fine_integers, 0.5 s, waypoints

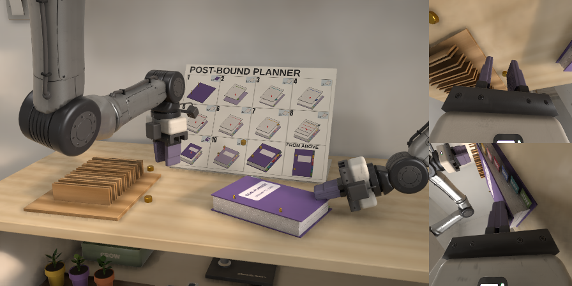R 145 -221 807, 44 84 -32, -15 -29 -95, 0. L 374 64 838, 0 0 -100, -88 -47 0, 30. Base. Camera -636 216 1184, 92 -25 -29, -26 -96 -1
14503,-22110,80730,-18569,4535,-3262,0,37449,6351,83756,-26931,16150,45,2969,0,0,0

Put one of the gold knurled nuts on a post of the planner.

14478,-22104,80539,-18640,4549,-3270,0,33260,10034,83682,-19707,24482,-5,2969,4,11,-1
